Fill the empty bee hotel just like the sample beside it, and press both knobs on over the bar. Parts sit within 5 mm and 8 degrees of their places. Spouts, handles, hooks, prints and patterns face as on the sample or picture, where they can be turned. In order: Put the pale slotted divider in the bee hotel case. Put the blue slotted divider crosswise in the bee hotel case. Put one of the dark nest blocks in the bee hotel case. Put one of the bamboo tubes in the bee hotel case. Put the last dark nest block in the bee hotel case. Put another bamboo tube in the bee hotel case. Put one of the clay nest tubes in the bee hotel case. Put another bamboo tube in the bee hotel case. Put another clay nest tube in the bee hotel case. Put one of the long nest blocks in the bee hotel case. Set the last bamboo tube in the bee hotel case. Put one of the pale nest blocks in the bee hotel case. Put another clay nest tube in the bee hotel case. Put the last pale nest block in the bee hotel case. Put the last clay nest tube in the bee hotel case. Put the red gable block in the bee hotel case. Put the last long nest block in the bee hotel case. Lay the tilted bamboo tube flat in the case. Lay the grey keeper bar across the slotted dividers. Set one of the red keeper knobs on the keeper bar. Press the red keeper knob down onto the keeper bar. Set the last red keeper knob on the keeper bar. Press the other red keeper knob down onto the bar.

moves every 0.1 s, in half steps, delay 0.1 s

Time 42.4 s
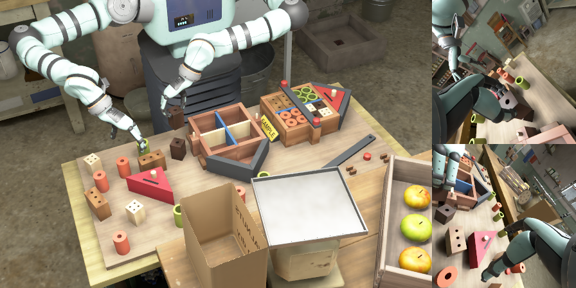C544 R436732489500600500588500453081t513490603i518589604m503590605e364688550 L468737527500600500585500553032t512482604i520438605m506438605e556684568

L590506475500520500500
L580516478500518500500
L551524488500514500500
L524526496
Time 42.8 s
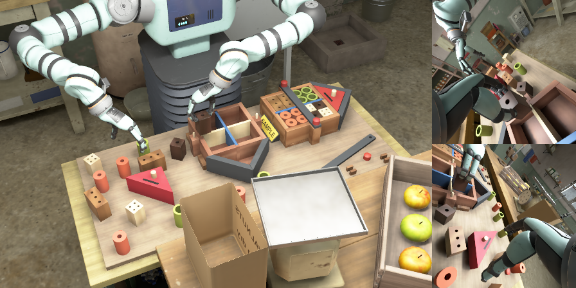C544 R436732489500600500588500453081t513490603i518589604m503590605e364688550 L488739521499600500592501540032t512482604i520438605m506438605e568691573

L508516501
L502506502
hold
hold
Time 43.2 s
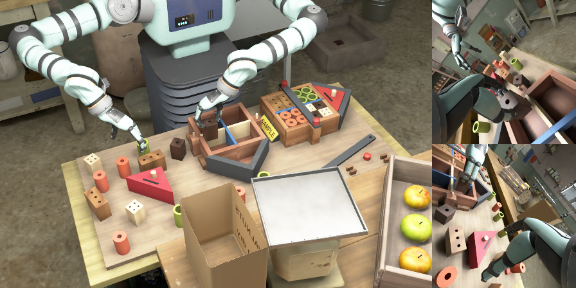C544 R436732489500600500588500453081t513490603i518589604m503590605e364687550 L491743520499600500593500537032t512482604i520438605m506438605e569694574

hold
L500502504500500496500
L500508504
L500514504500502498500
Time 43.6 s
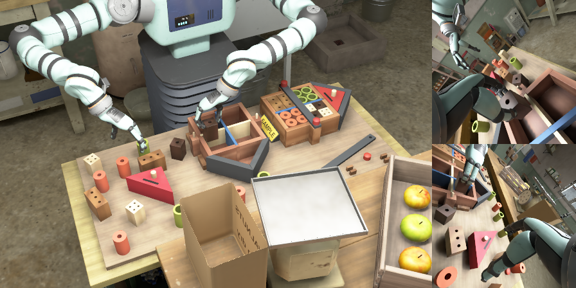C544 R436732489500600500588500453081t513490603i518589604m503590605e364688550 L491744520501600501593499537032t512482604i520438605m506438605e569694574

L500522504
L500532504
L500538504t500492498i500504499m499504499
L500536504t500497500i500501500m500501500
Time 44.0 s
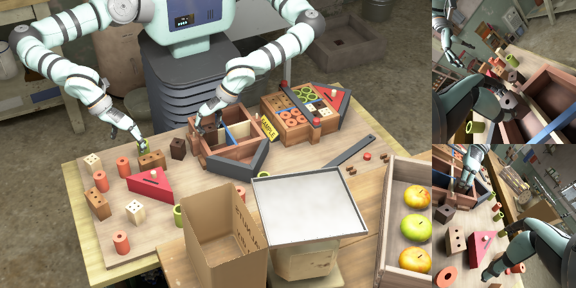C544 R436732489500600500588500453081t513490603i518589604m503590605e364688550 L491752520502600501593498537032t512483604i520438605m506438605e568699574

L500528504t500501500i500499500m500499500
L500514504t500501500i500498500m500499500
L500504504t500501500i500498500m500498500
Lt500501500i500498500m500498500
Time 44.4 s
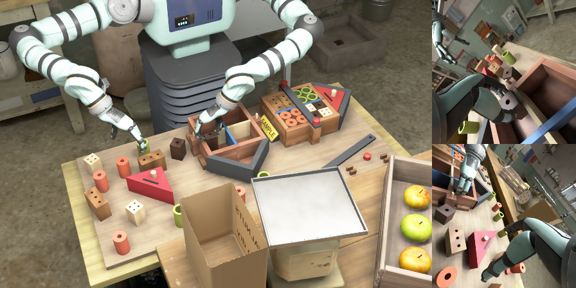C544 R436732489500600500588500453081t513490603i518589604m503590605e364687550 L490756520502600501593498536035t512484604i520436605m506436605e567702574

Lt500502500i500499500m500499500
hold
hold
L506486498500498500500t500503500i500498500m500498500
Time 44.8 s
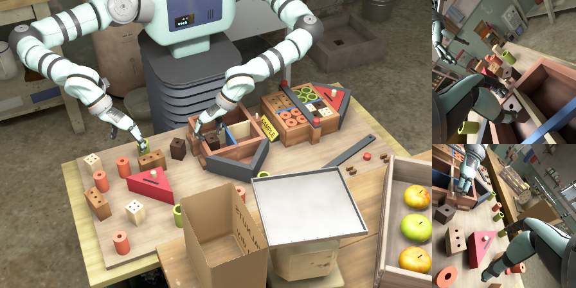C544 R436732489500600500588500453081t513490603i518589604m503590605e364688550 L491756520502600501593498536038t512486604i520435605m506435605e567702574

L513474493500494500500t501504500i500496500m500496500
L530474472498484500500i500497500
L552480450498472500500
L563488439500466500500t500501500
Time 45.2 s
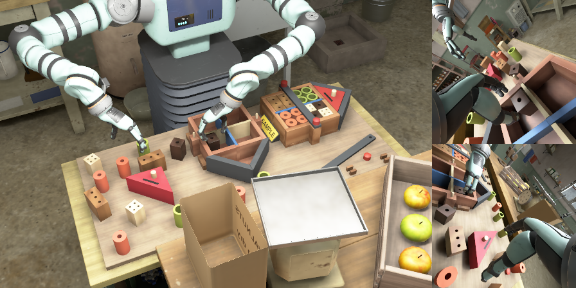C544 R436732489500600500588500453081t513490603i518589604m503590605e364688550 L495752515502600500589498545045t513489604i520432605m506432605e568699574

L567492435500466502500
L567494435498466502500e498492498
L567496435498464500500
L565498435498464500500
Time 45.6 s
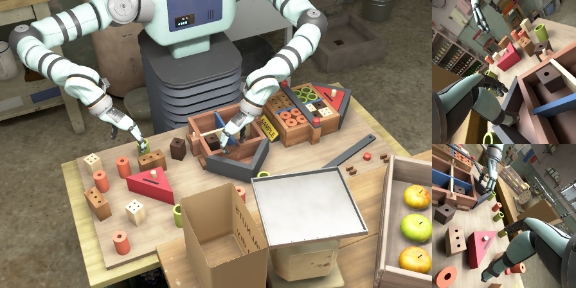C544 R436732489500600500588500453081t513490603i518589604m503590605e364687550 L512751499500600501572499569045t513490604i520432605m506431605e569697574

L565502437498466500500
L565506437498466500500
L559510443498468500500
L543512459498476500500
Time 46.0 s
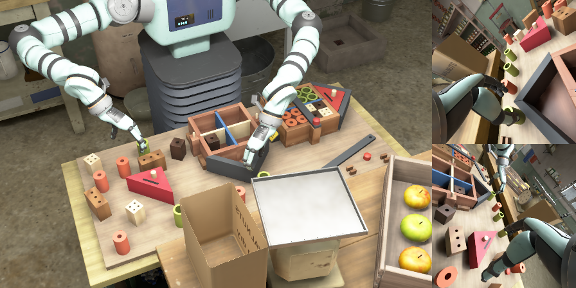C544 R436732489500600500588500453081t513490603i518589604m503590605e364687550 L526753485499600501553499585045t513490604i520432605m506431605e563699572

L526514478498486498500
L511510493
L502504500
L500500504498500500500
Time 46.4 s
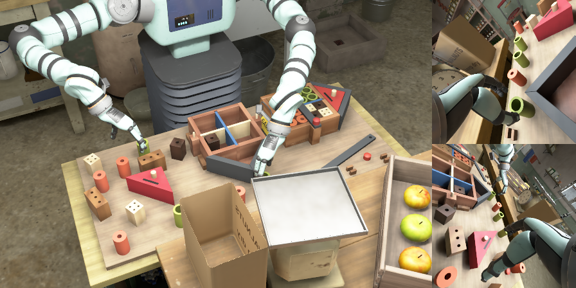C544 R436732489500600500588500453081t513490603i518589604m503590605e364687550 L529756481500600501547499588045t513490604i520432605m506431605e560700571

hold
L502496504
hold
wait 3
L500496506
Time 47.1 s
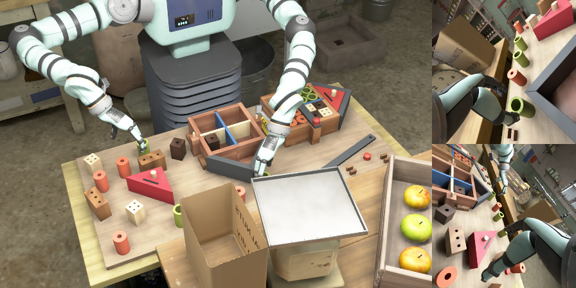C544 R436732489500600500588500453081t513490603i518589604m503590605e364687550 L529756481500600500547500588045t513490604i520432605m506431605e560700571

hold
hold
L500508504
L500520506t500497500i500503500m500503500
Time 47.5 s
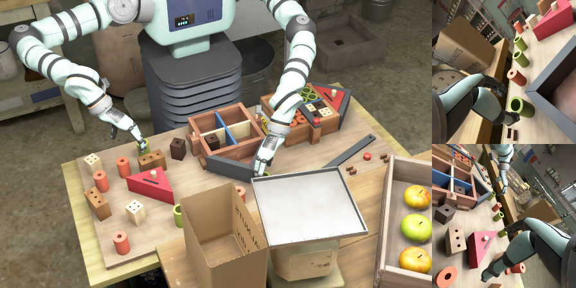C544 R436732489500600500588500453081t513490603i518589604m503590605e364687550 L529757481500600500547500588045t513490604i520432605m506431605e560701571

L500524506t500495500i500505500m500505500
L502522504t500495500i500505500
L502512504t500495500i500505500m500505500
Lt500496500i500505500m500505500
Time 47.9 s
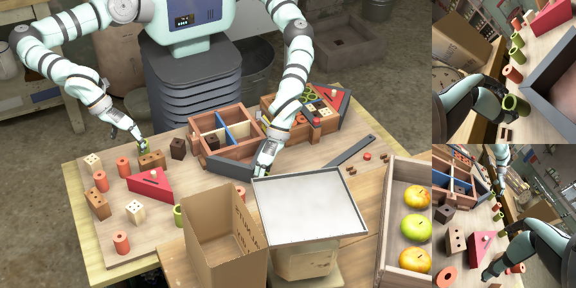C544 R436732489500600500588500453081t513490603i518589604m503590605e364687550 L529762482500600500547500588035t513485605i520437605m506436605e559704571

Lt500496500i500505500m500505500
Lt500501500i500501500m500505500
Lt500499500i500501500m500501500
Lt500494499i500502499m500501499
Lt501489498i499505499m500502499
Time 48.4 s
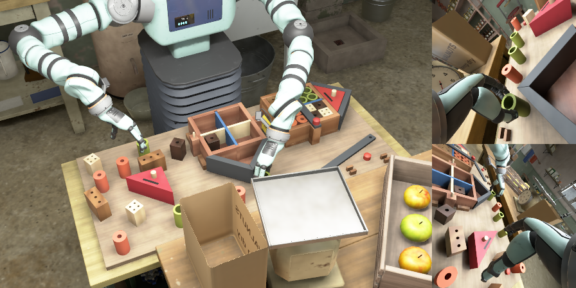C544 R436732489500600500588500453081t513490603i518589604m503590605e364687550 L529762482500600500547500588032t513484605i520440605m506440605e559704571

Lt500491498i499504499
L500494504i499505499m500504499
L500478504
L502458504t501492499
